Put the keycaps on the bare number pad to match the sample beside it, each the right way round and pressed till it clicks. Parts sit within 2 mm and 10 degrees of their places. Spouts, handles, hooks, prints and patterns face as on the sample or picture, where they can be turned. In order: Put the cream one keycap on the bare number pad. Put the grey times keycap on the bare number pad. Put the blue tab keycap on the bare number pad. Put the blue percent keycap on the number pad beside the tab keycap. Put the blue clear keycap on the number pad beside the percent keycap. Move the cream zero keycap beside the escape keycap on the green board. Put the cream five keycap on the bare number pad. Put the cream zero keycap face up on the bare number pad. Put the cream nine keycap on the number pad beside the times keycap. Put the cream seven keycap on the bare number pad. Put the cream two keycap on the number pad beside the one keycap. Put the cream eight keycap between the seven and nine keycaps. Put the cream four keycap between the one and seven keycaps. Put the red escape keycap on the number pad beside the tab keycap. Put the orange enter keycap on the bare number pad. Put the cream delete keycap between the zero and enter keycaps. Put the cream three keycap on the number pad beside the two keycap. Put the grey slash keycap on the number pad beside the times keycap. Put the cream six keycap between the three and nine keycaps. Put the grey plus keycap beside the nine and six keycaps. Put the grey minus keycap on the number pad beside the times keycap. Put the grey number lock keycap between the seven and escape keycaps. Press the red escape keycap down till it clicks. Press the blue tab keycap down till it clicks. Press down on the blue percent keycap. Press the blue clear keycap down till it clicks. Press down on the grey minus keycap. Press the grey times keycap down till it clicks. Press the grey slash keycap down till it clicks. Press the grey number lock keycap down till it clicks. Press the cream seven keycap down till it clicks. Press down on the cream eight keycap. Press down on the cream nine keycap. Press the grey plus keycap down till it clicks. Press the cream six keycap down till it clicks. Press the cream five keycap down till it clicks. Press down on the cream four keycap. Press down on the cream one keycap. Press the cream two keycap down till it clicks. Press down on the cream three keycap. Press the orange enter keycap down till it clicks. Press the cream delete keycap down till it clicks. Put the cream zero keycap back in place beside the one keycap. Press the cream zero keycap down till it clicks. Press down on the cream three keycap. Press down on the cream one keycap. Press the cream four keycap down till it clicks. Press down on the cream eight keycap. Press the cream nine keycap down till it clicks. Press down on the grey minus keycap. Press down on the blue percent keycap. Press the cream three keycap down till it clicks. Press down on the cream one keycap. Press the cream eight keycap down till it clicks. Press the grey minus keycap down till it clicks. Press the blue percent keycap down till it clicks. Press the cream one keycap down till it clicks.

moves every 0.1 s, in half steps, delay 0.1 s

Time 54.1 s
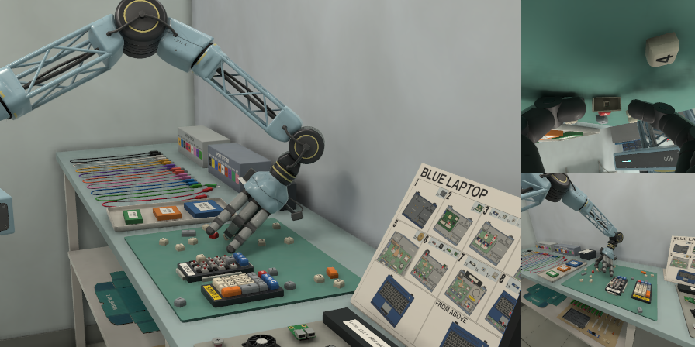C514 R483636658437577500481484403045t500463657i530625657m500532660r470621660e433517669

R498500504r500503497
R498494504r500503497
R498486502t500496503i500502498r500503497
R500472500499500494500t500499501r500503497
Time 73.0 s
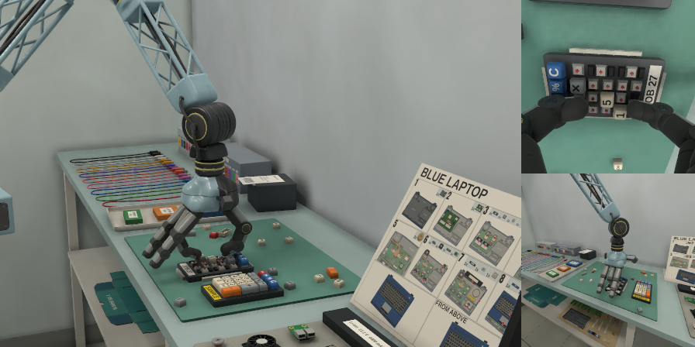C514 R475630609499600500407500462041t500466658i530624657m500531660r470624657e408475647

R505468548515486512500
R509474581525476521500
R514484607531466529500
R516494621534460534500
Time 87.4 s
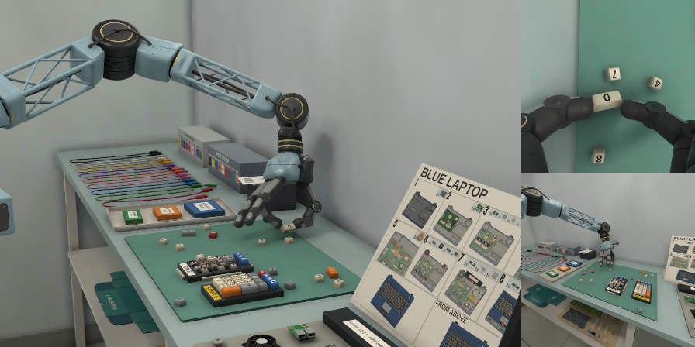C514 R516633660500587450409480465029t500471658i530611668m500524660r470610668e405541713

R504514504449494474500e437616568
R504514500464494482500e455598545
R502510500479496490500e473568525
R500508500e487538512
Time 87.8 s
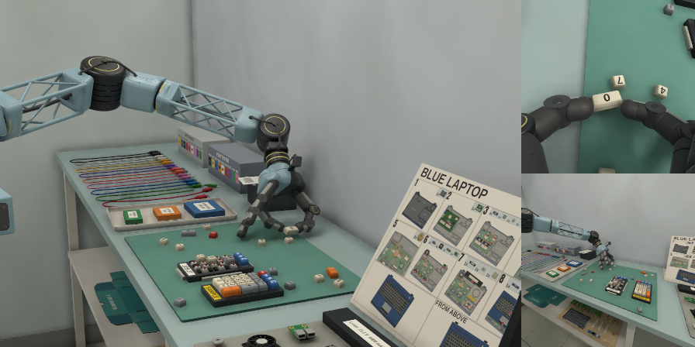C514 R518635660515566426407483466029t500471658i530611668m500524660r470610668e396559723

R500510498498500498500e494518505
hold
R500506498
hold
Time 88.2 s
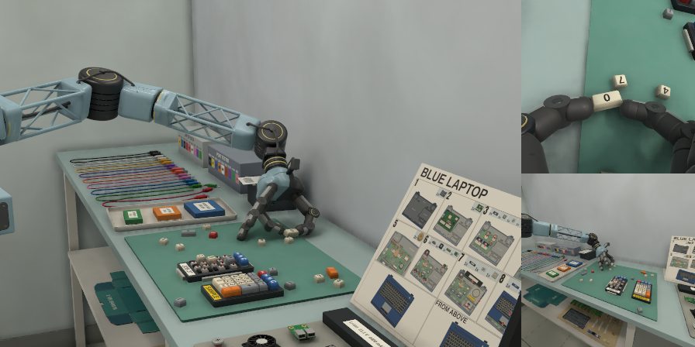C514 R518636660515565425407483466029t500472658i530611668m500524660r470611667e396562723

R498504500500500498500
hold
hold
Rm500497499
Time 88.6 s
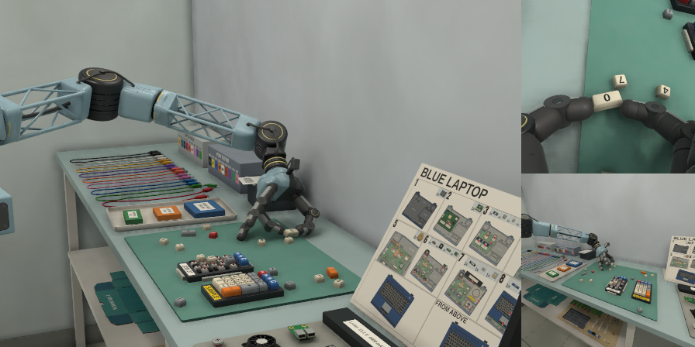C514 R518636660515565425407483467029t500472658i530611668m500524660r470611667e396562723

Rt500501500m500499500
Rt500499500m500501500
hold
Rt500498500m500501500
Rt500498500m500502500
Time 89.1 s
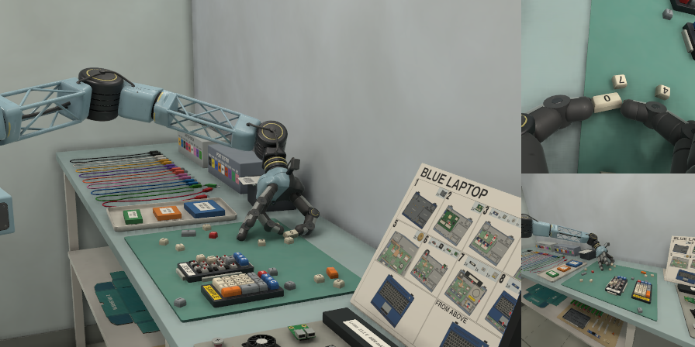C514 R517636660515565425407483467030t500471657i530611668m500525660r470611667e396562723

Rt500496500m500503500
Rt500492501i500503498m500507500r500504498
Rt500492501i500508494r500507495
Rt500492502i500510492r500508494
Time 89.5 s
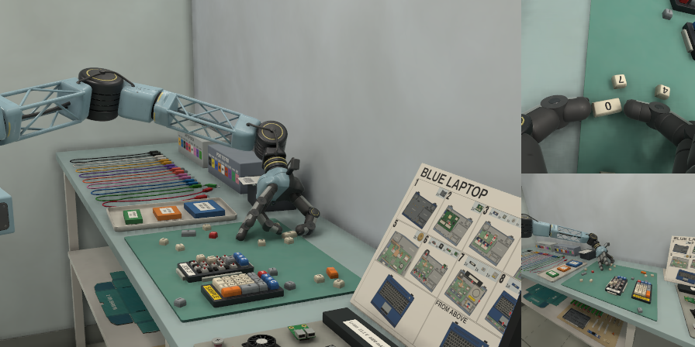C514 R517636660515565425407483467040t500467657i530616665m500531660r470615664e396562723

Rt500493502i500509492r500512490
Ri500507495r500508493
hold
Ri500503498r500501499
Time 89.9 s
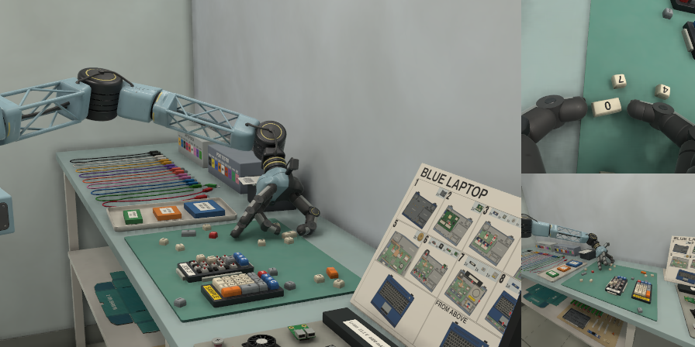C514 R517636660516565425407484467044t500465657i530624657m500532660r470624657e395562724

hold
Rt500496502
R502502500
R502496500t500496503
R502490498
R500478498502500502500t500498502
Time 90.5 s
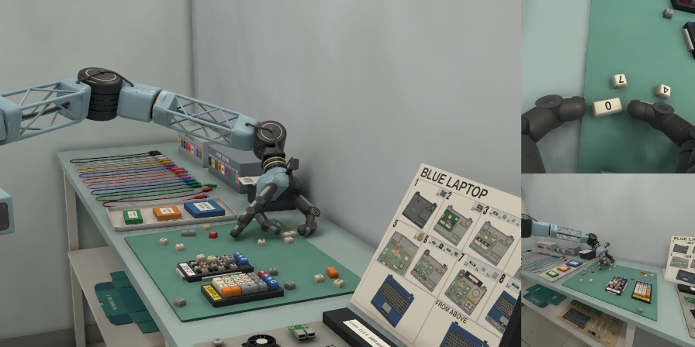C514 R518636661516565425407484466046t500462659i530625657m500532660r470625657e395561723

R500468500508498503500t500503499
R498466500525494509500t500505498e507434487
R498468498544490515500e514420478
R500476498556490518500e526418467
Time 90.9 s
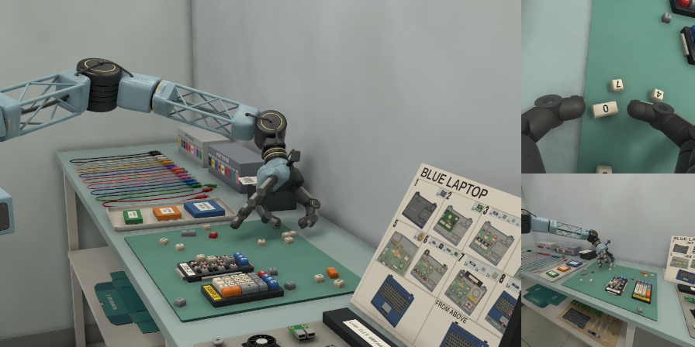C514 R517630661515574434409484462044t500464659i530625657m500532660r470625657e396550721

R502486500558490518500e539418455
R502494500560492517500e551402436
R502496498564494517500
R502496496562494517500
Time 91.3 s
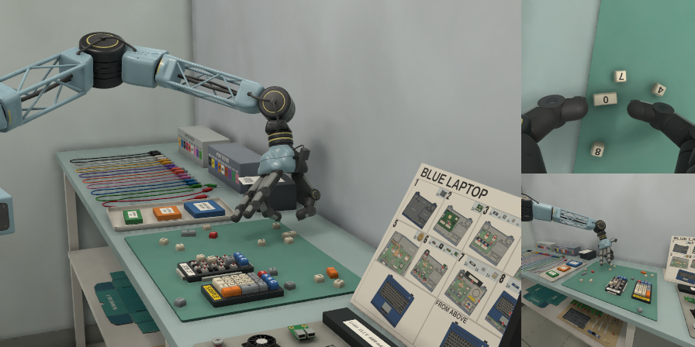C514 R517628661507595470413491451042t500466658i530625657m500532660r470625657e406530709

R502496498548496513500
R500498502529498509500
R498498504515500504500
R500500500
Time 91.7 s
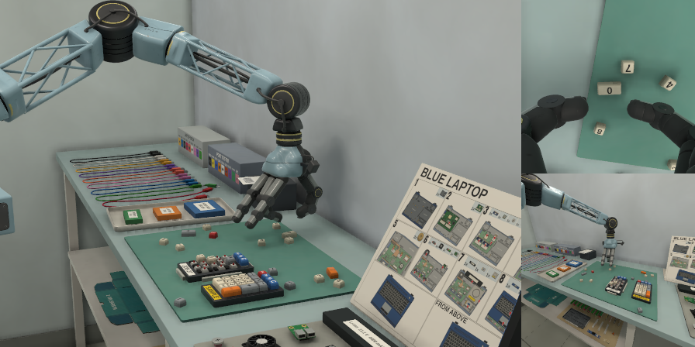C514 R517627662500600499415499447042t500466658i530625657m500532660r470625657e414520697

hold
hold
hold
R500498500t500502500m500499500
R500494500500496500500t500506500m500495500
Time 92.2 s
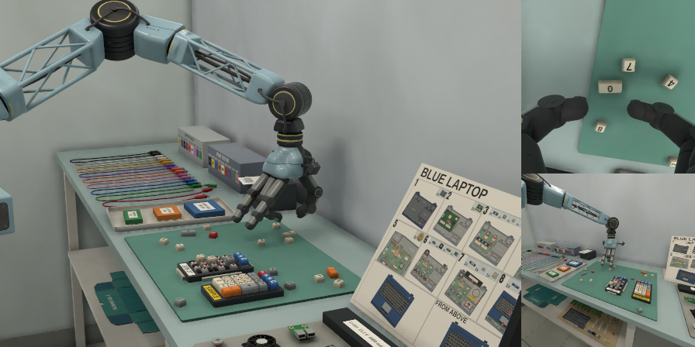C514 R517627662500600500415500447042t500466658i530625657m500532660r470625657e414519696

R500490500500484500500t500506500e498496498
R500488498500468500500t500505500m500495500e497490494
R500492498500446500500t500503500m500495500e501482488
R500494498500430500500t500503500m500495500e504474479
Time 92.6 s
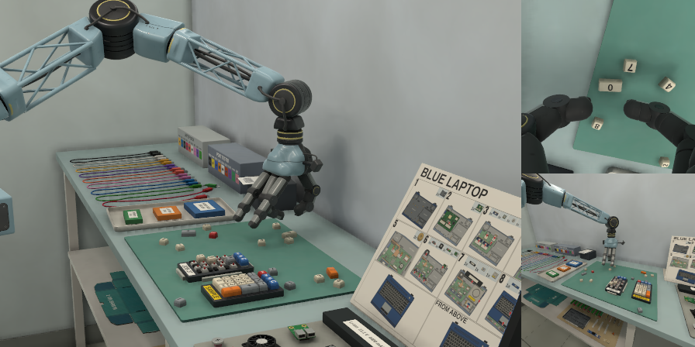C514 R517625662500600500425500434031t500472658i530625657m500526660r470625657e414517695

R500498498500418500500m500496500
R500498498502414500500t500503500e505472473
R500500496502412500500t500499499m500499499
R500504496500412500500t500499500m500499500
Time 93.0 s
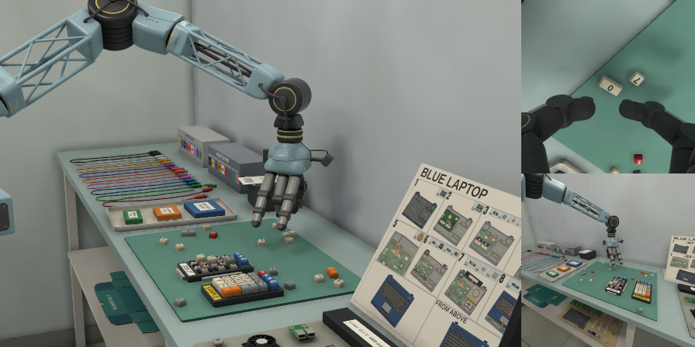C514 R518625661500600500475500403024t500474658i530625657m500522660r470625657e415511689

R500512498500410500500t500502500
R500520498500412500500t500502499i500498501m500497499r500498502e513486474
R500528498500424500500t500501500i500499500m500499500r500500501e514494480
R500530498500440500500t500502500i500501499m500501500e514498482
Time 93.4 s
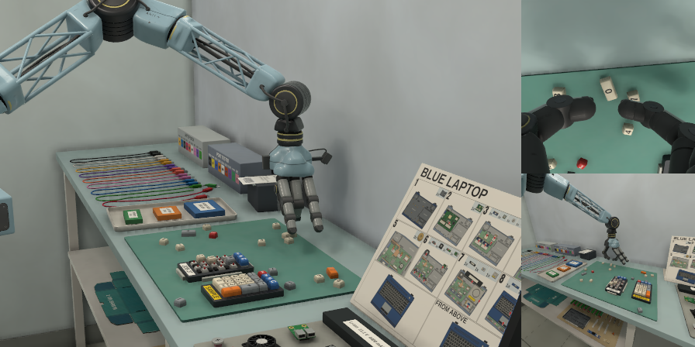C514 R518628661500600500538500408022t500475658i530623658m500520660r470624657e417507684

R500524500502462500500m500501500e511502489
R500516500500482500500m500501500e508504495
R500510500r500501499e504502498
R500504500500500500500e502502500
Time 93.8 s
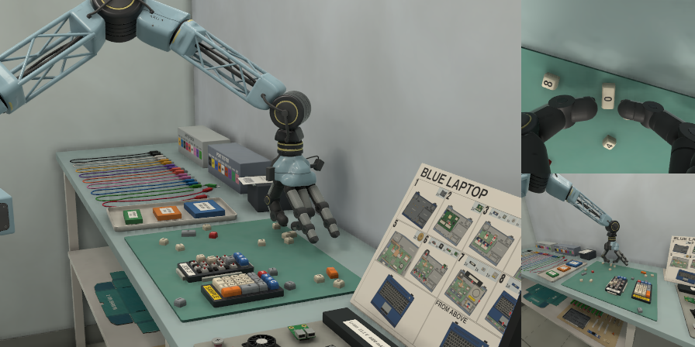C514 R518633661500600500559500420021t500476658i530625656m500521660r470623658e419508682

hold
Rr500502498
Rt500501500m500499500
R500508498t500504500m500496500
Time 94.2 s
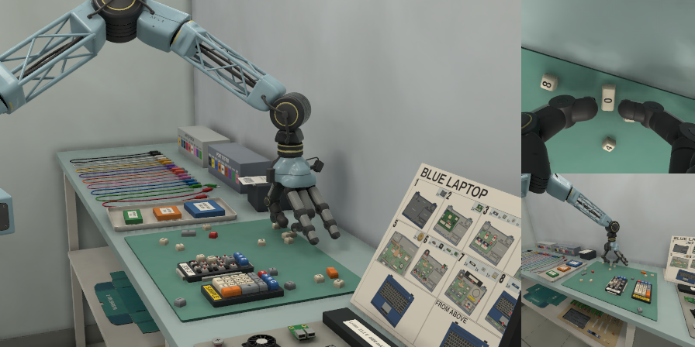C514 R518633661500600500559500419021t500476658i530625657m500521660r470623658e419508682

R500516498t500505500m500495500r500502498
R498516500m500495500
R498508500t500504500m500495500
R500502500t500503500m500495500
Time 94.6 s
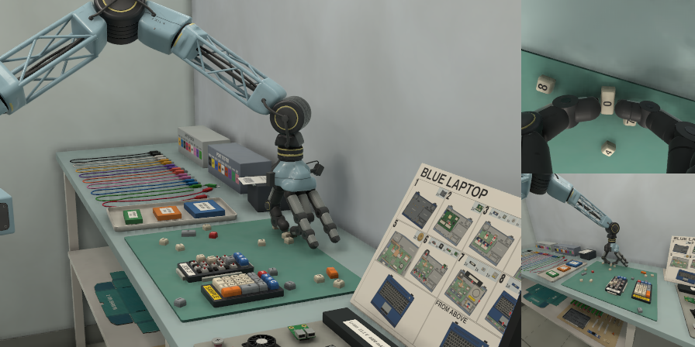C514 R517636660500600500559500419012t500481658i530625657m500516660r470622659e419509682

Rt500504500m500495500
Rt500501500m500495500
Rt500501498i500498502m500498498r500501499
R500496500i500494505m500497498r500499501
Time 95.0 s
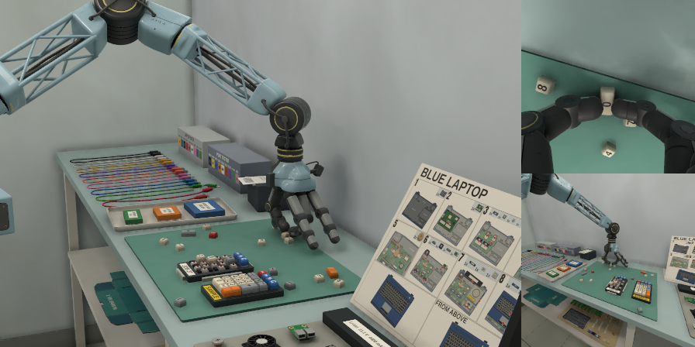C514 R518636660500600500559500419008t500482659i530625657m500513661r470622659e419509682

R498488498i500494506m500498498r500497502
R489472489500510500500t500503499i500494505m500496499r500497503
R477462476500524500500i500495504r500497502
R459458458500542500500i500498502r500495504
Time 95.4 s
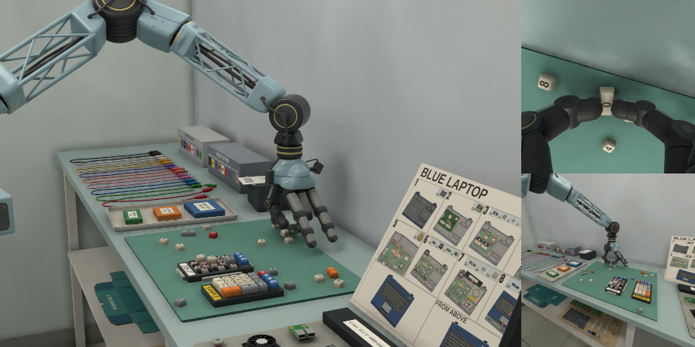C514 R515631658500600500553500415008t500482658i530616665m500513661r470618662e417506682

R441460438500558500500e460462506
R425472424500574500500i500502498m500496498r500495503
R416484415498584500500
R411494409498590502500i500499501m500496497r500498501
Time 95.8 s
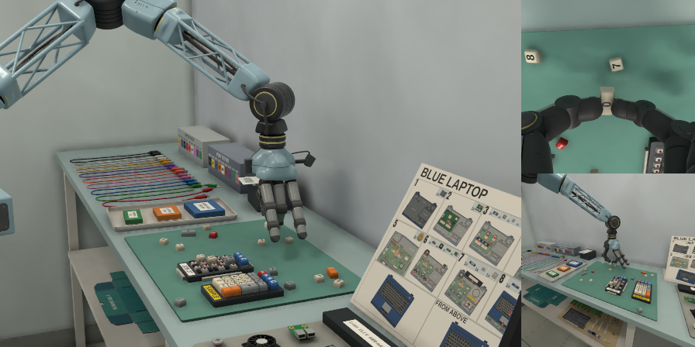C514 R503625646501600501513500401008t500482658i530616664m500513661r470613666e409497683

R409498406498592502500i500496502r500498501e477486511
R409500406498592502500e481492512
R411502407498590502500i500499501e487496510
R413504411498586502500i500498501e495500507
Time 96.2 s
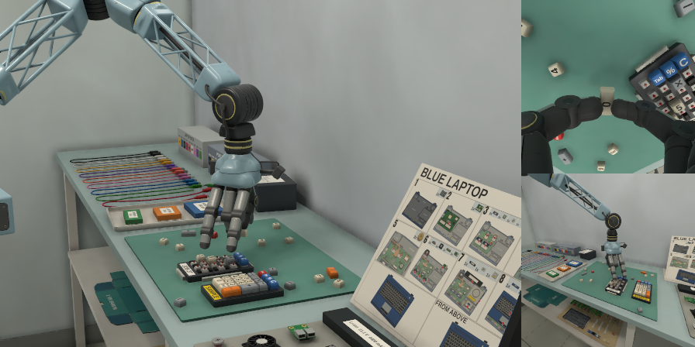C514 R484625626500600500449500414008t500482659i530612667m500513660r470610668e404494684

R420508414498582502500e502506504
R434512429498568500500i500499500e508510503
R450516445498552500500i500499500e512514503
R468512467498532502500e512512503
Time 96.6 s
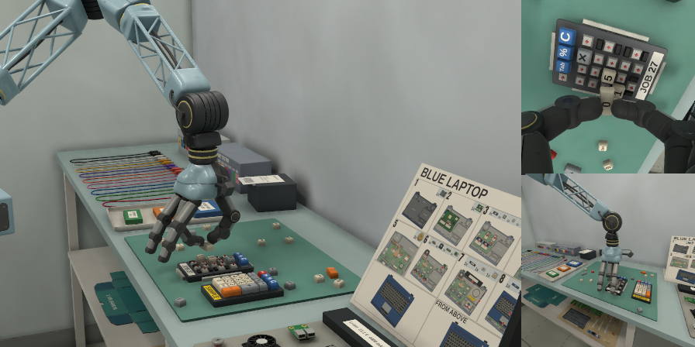C514 R469627610501600500412501453008t500482659i530611667m500513660r470610668e405495684

R484510484498514502500e508510501
R495506494500504500500e504506502
Re502504502
hold
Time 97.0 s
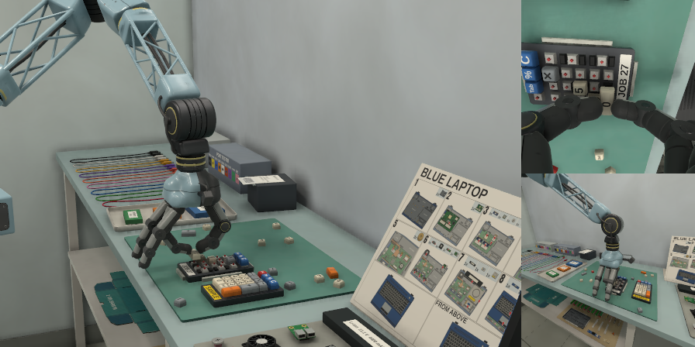C514 R465628607501600500407501463008t500482659i530609668m500513660r470610668e406496684

hold
R500506500
R498512500
R500514500
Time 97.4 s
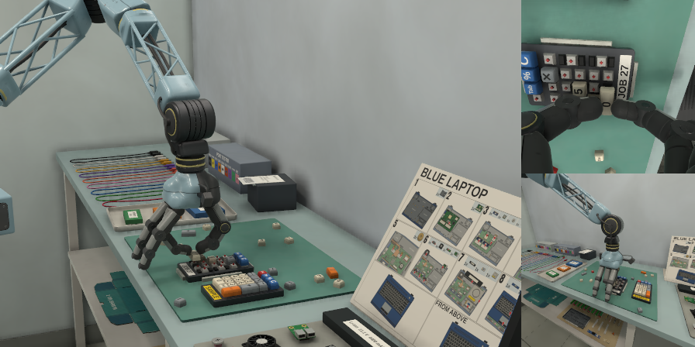C514 R465630607500600500407500463008t500482659i530610668m500513660r470610668e407497684

R500512500
hold
hold
hold
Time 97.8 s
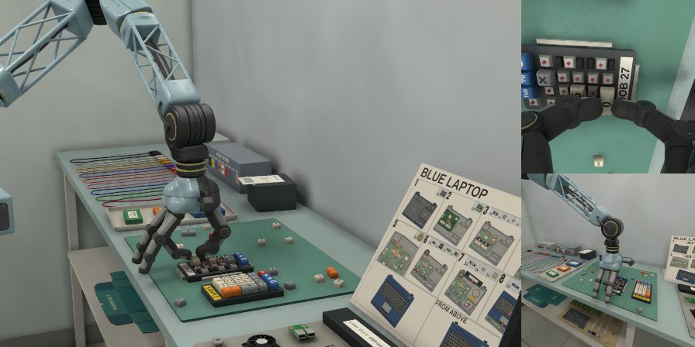C514 R465631607500600500407500463008t500482658i530610668m500513660r470610668e408498684

R500502500t500502499i500501500m500497498
Rt500501500i500501500m500499500
Rt500499500i500499500m500501500
Ri500499500
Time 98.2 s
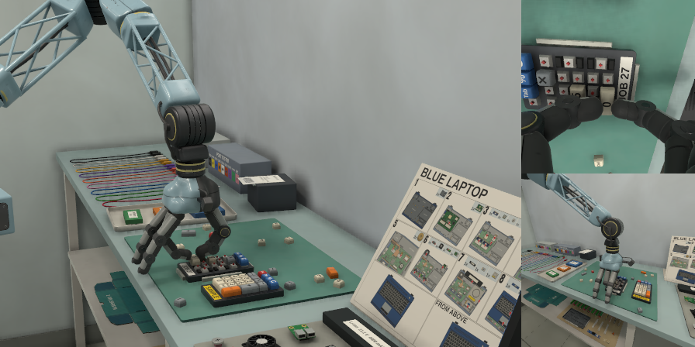C514 R465631607500600500407501463008t500482658i530610668m500514660r470610668e408498684

Rt500498500m500501500
Rt500498500m500502500
Rt500495501m500504500
Rt500492501i500505497m500507500r500505497
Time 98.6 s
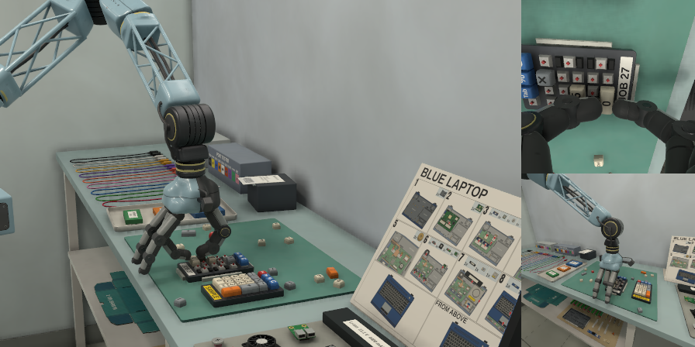C514 R465631607500600500407500463014t500480658i530610668m500517660r470610668e408498684

Rt500492501i500508495r500509493
Rt500493501i500509494r500511492
Ri500509494r500509493
Ri500507494r500506495
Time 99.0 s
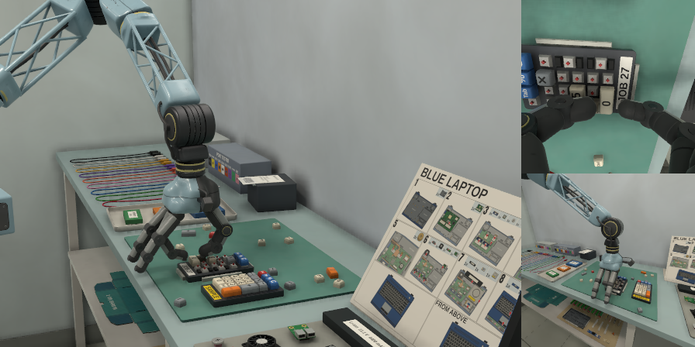C514 R465631607500600500407501463024t500474658i530620661m500521660r470621660e408498684

Ri500505496
R500500500r500502498
R500498500t500500501
R500492500
R496486504500498500500t500502500
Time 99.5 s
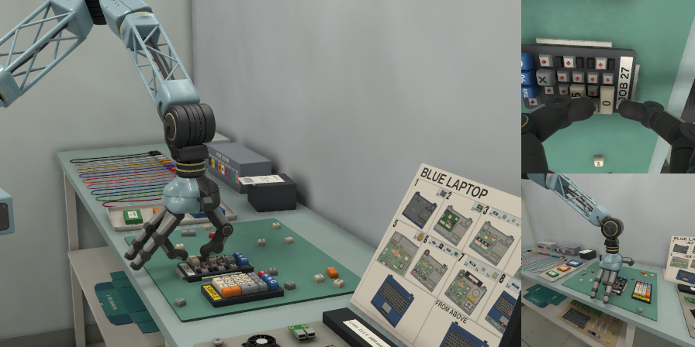C514 R465631607500600500407500463026t500472658i530625657m500522661r470624657e408497684

R490476521500490500500t500503499
R480470540500480500500t500503499
R469474564498466500500
R459484583500456502500t500502500e421464527
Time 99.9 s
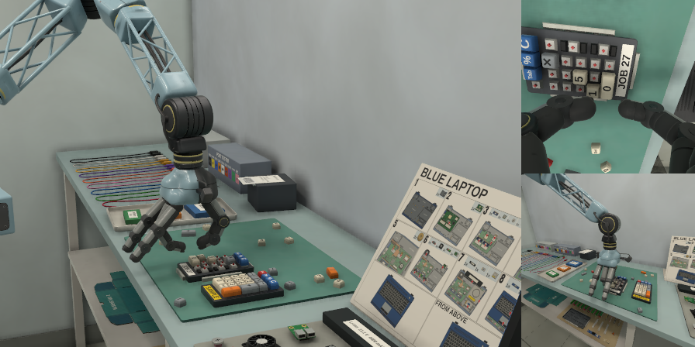C514 R463626613501600500411501454023t500475658i530625657m500522661r470624657e398491686

R454494594500452502500e419466527
R452502596500450500500e418468521
R452512596500450500500e427456498
R452522596500450502500e446442464
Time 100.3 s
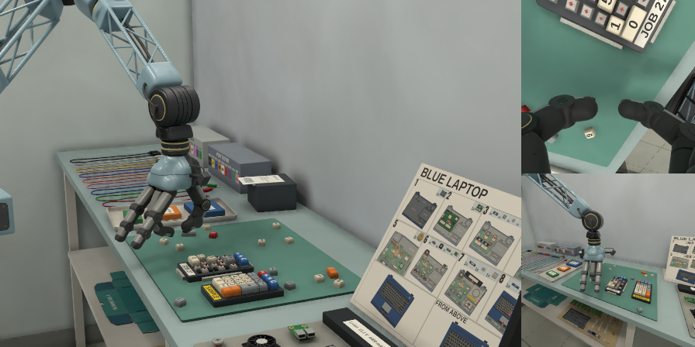C514 R452626635500600500436500423022t500476658i530625657m500522661r470624657e381483690

R461530583500456502500e469448455
R467532566502466500500e488466463
R481528542502480500500e501482474
R490518521502490500500e510490479
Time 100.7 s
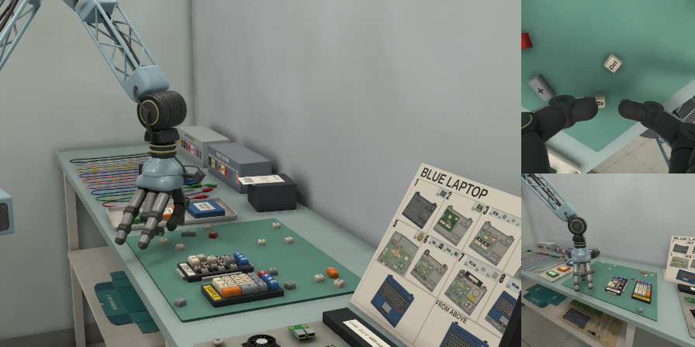C514 R445632648500600500457500410022t500476658i530625657m500522661r470624657e377475683

Re509496487
R500502500
hold
hold
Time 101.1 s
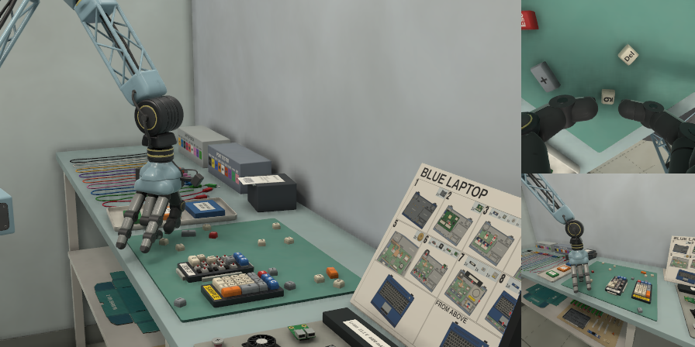C514 R445633650500600500459500409022t500476658i530625657m500522661r470624657e378475681

R500510500500502500500t500503500m500496500
R500518500t500504500m500494500
R500516500t500504500
R500508500t500504500m500494500
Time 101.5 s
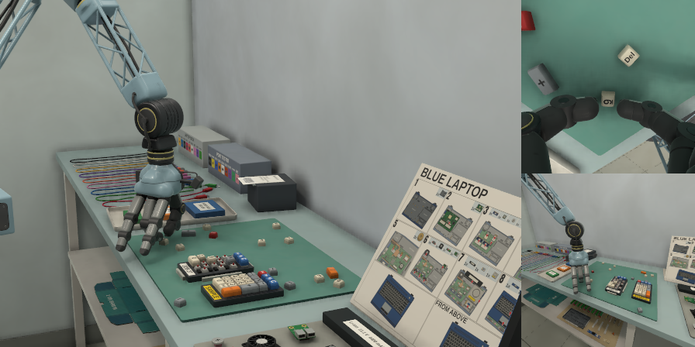C514 R445636650500600500459500409015t500479658i530625657m500518661r470624657e380476682

Rt500504500m500494500
Rm500494500
Rt500499499m500499499
R500498500t500501498i500498501m500496497r500498502
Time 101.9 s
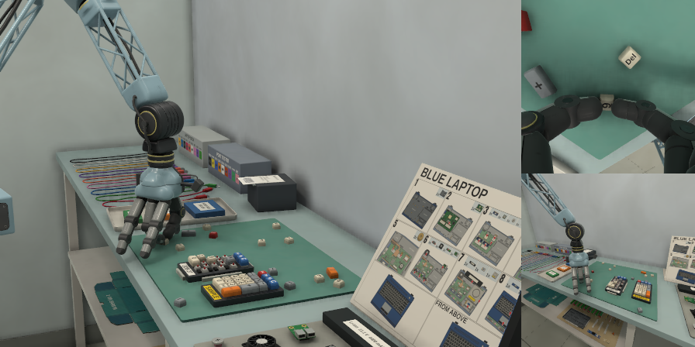C514 R445636650500600500459500409009t500481659i530625657m500513661r470624657e380476682

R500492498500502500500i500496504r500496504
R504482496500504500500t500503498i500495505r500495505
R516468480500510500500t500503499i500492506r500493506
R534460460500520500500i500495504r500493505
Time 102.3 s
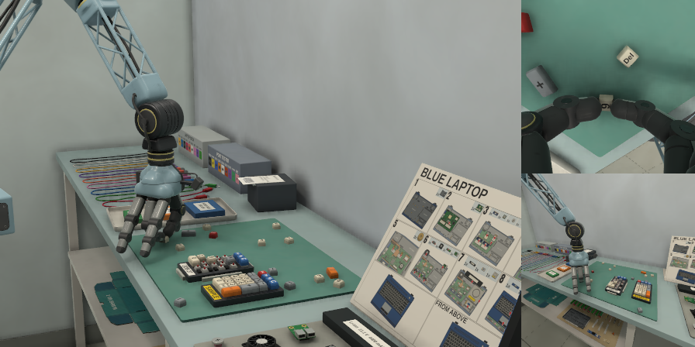C514 R445634649500600500457500410009t500481658i530621661m500513660r470621661e379475681

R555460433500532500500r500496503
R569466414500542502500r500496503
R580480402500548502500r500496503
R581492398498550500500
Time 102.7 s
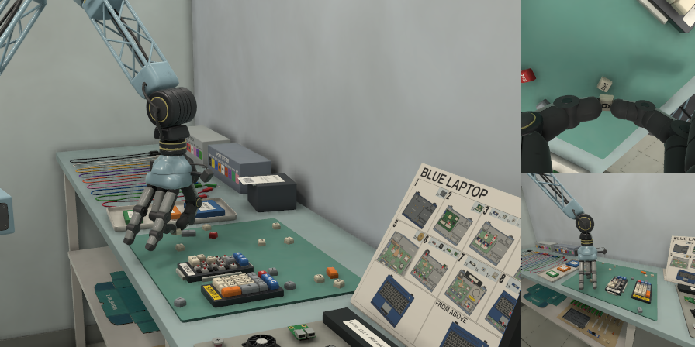C514 R459625632499600501432500426009t500481658i530613667m500513660r470613666e388478679

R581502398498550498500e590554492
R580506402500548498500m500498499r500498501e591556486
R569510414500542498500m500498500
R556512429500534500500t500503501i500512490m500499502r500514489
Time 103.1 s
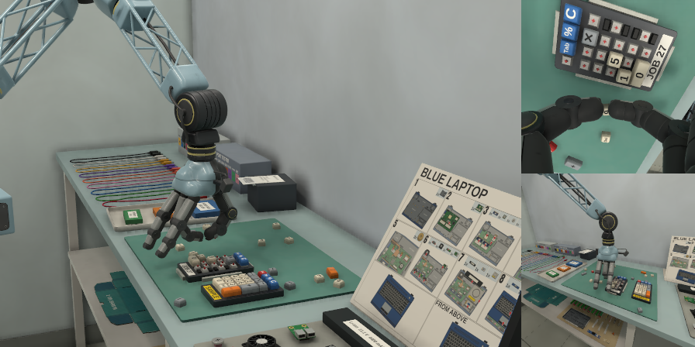C514 R474626614500600500413500451003t500483657i530613667m500510658r470610668e407490676

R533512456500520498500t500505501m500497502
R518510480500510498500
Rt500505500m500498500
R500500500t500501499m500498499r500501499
